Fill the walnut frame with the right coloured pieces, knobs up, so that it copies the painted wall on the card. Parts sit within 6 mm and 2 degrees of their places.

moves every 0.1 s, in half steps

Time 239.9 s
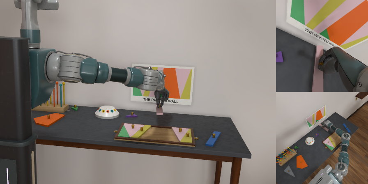C513 R536616678501600501537499593006t515538625i522559624m504559623r491533567l480534561e511555574

R496492494
R493490486500502500500
R490490467500504500500e516486469
R486496445502508502500
R480498417502512502500
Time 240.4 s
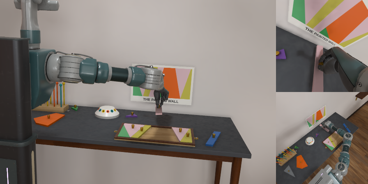C513 R534615672500600501540499592006t515538625i522559624m504559623r491533567l480534561e515553567

R475498397502514502500
R472498388502516502500
R472498384502518502500
R470500382502518502500
R470500382502518502500
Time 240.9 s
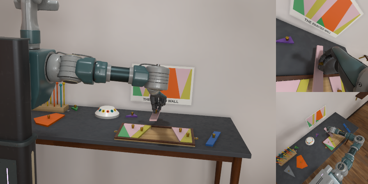C513 R528614644500600504553497585006t515538625i522559624m504559623r491533567l480534561e520547540

R470500382502518502500
R472500386502516502500
R475502399500514500500
R478508417500512500500
R484520445500508502500
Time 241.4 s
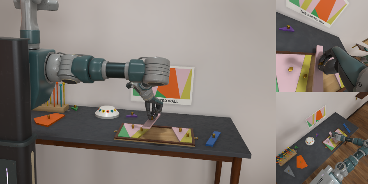C513 R521615617500600507565495576006t515538625i522559624m504559623r491533567l480534561e517537518

R492532466500504502500
R495530486500502500500
R498522494
R498510498
hold
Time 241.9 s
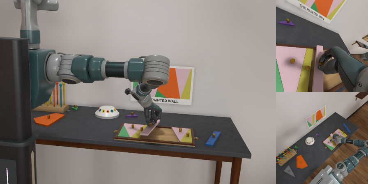C513 R520621612500600507566495575006t515538625i522559624m504559623r491533567l480534561e517536517

hold
R494504500
R492512501
R492514499498500500500
R494510498
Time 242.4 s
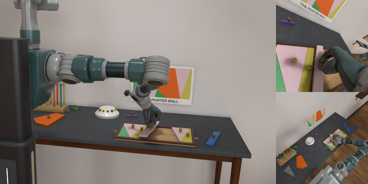C513 R519624612500600506566496575006t515538625i522559624m504559623r491533567l480534561e518537518

R496512498
R498516498
R498514494
R497506492
R498502494496500500500
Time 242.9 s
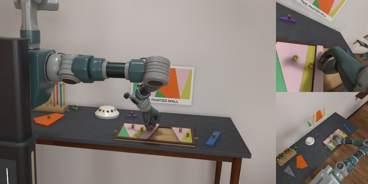C513 R519627611500600506566496575006t515539625i522560624m504559623r491533567l480534561e518538519

R498504500492500501500
R496506502492500501500
R494504502494500500500
R492502503496500500500
R492500503
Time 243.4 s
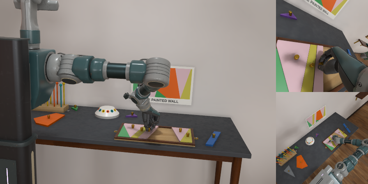C513 R519628612499600500566501575006t515539625i522560624m504559623r491533567l480534561e518539522

R494500500
R496502500
hold
hold
hold
Rt503495500i500503500m500503500
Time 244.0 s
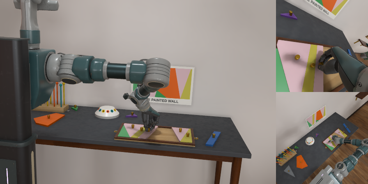C513 R518629612499600500566501575006t515539625i522560624m504559623r491533567l480534561e519539523

Rt505497499i499503500
Rt506497499i499503500m501503500
Rt501494500i499503500m501503500
Rt497491501i500503500m500503500
Rt495491501i501504500m499505501
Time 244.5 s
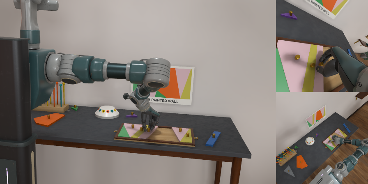C513 R518629612499600500566501575020t518529625i521565624m504565623r491533567l480534561e519539523

Rt496495500i500503501m500503502
Rm500501502
hold
hold
R498490498
R498476498
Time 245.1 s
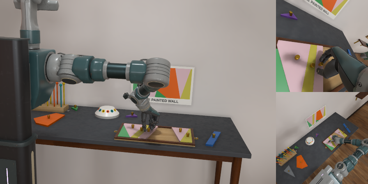C513 R518628612499600500566501575026t515526625i521568625m504566625r491533567l480534561e519539522

R496452500
R490434505500498500500
R477436514500494500500
R460450529500488500500
R437474550500480500500
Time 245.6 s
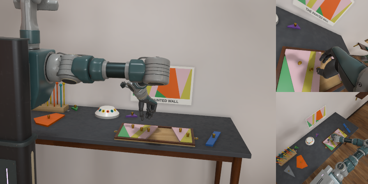C513 R512614617499600500562501579026t515526625i521568625m504566625r491533567l480534561e518537520

R418490568500474500500
R407498577500472498500
R401498579500470498500e508540590
R399500579500470500500e500534594
R401498581502470500500
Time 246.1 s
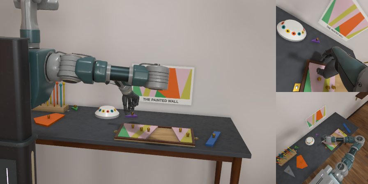C513 R488614638499600499539501592026t515526625i521568625m504566625r491533567l480534561e520547542

R401500579502470500500
R401498579502470500500
R401498579502470500500
R401498579502470500500e467518599
R401498579502470500500e459514599
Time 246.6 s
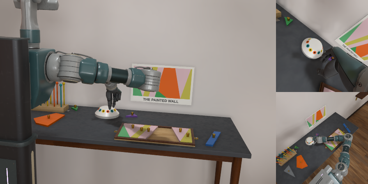C513 R462614659500600500512500599026t515526625i521568625m504566625r491533567l480534561e514555568

R401496579502470498500
R401498579500470500500
R401498579502470500500
R401498579502470500500
R401498579502470500500
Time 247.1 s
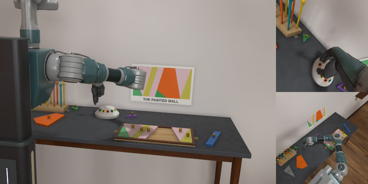C513 R437614681500600500485500599026t515526625i521568625m504566625r491533567l480534561e498559593

R401498579502470500500e421502578
R401498579502470500500e413494576
R403498579502470500500
R405498577502470500500
R412502568502474500500
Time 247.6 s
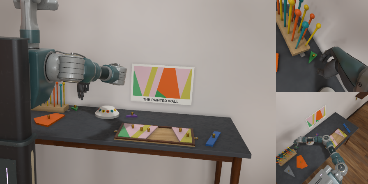C513 R414614700500600500461500592026t515526625i521568625m504566625r491533567l480534561e474559612

R426506559502478502500
R449524542502484500500
R470538524502490500500
R487538509
R496526500
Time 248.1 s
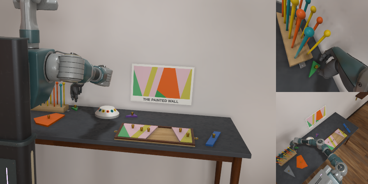C513 R402621710500600501449499586026t515526625i521568625m504566625r491533567l480534561e456563618

R500512498
hold
hold
hold
R498510496
R496522494
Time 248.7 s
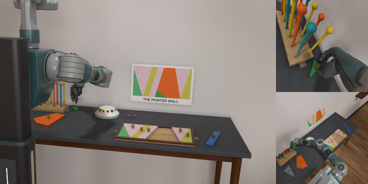C513 R402623710500600501449499586026t515526625i521568625m504566625r491533567l480534561e456564618

R496530494
R498530494
R498526496502500500500
R498518496
R498510496
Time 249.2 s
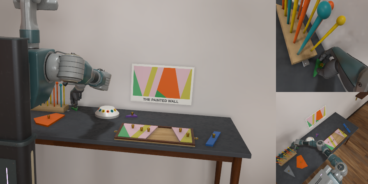C513 R401630709500600502449498586026t515526625i521568625m504566625r491533567l480534561e454568617

hold
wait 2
Rt498505501i501497501m500497501
Ri501495500m500494498
Rt499507500i500494499m500493497
Rt501509499i499493498m500493497
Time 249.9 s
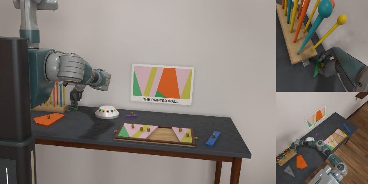C513 R401630709500600502449498586016t513531625i522563625m504561623r491533567l480534561e454568617

Rt502508499i499494498m500495498
Rt502508499i500494499m500495499
Rt502512497i500495499m501495498
Rt501513496i500495498
Rt500513496i499493497
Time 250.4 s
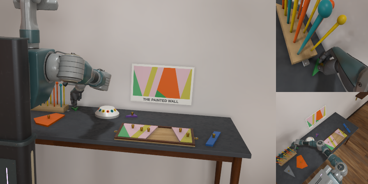C513 R401630709500600502449498586006t516537625i522557624m504559623r491533567l480534561e454568617

Rt499513496
Rt498513496
hold
R498496498
R498488498
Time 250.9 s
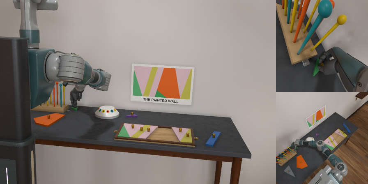C513 R401630709500600502449498586005t514537625i521556623m504559623r491533567l480534561e454568617

R498476498
R500456498e508474505
R498438496e513466507
R498438496e512466505
R498450496e506478504
